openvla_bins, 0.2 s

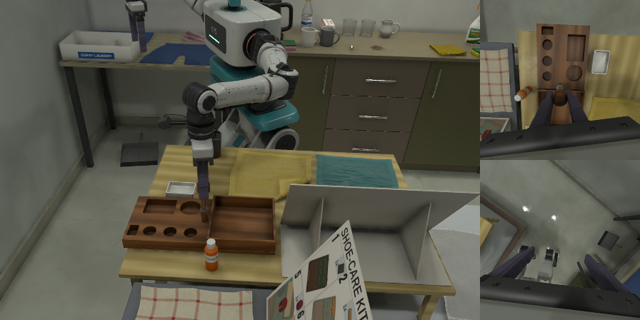R -402 -465 1649, -2 83 56, -42 -52 75, 128. L -95 75 1068, -2 83 56, -14 -56 82, 33. Base. Camera 809, 2 -83 -56

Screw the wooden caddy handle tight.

128 128 128 128 128 128 255 128 128 128 128 130 129 50 128 128 128
